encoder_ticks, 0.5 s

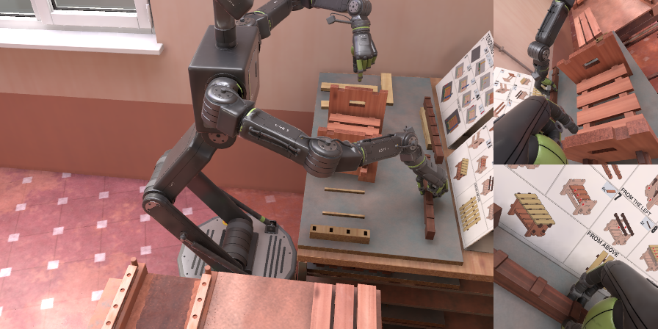R joints 76 22 -92 61 51 -53 58, 674 -143 835, 0 1 -100, 100 -7 0, 17, tips 15 31 124, 24 63 125, 7 63 125, -10 40 59, -21 40 54. L joints 100 67 -91 106 119 -66 -41, 435 227 1032, 1 -2 -100, -24 97 -2, 29, tips 14 -18 123, 15 -79 126, 6 -45 63, -10 -43 56, -22 -42 51. Torso joints 409. Base. Camera 344 -1376 1972, -15 74 -65, 99 16 -4
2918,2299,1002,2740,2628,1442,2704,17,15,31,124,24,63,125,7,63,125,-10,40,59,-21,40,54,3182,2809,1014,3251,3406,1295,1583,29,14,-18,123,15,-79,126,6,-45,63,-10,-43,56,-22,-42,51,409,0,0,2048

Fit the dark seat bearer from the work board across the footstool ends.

2996,2325,1010,2896,2640,1310,2780,2,17,47,119,23,54,123,6,57,122,-10,42,56,-21,41,52,3151,2910,1002,3293,3321,1432,1725,29,15,-18,123,15,-79,126,6,-45,63,-11,-43,56,-22,-42,50,408,0,0,2048
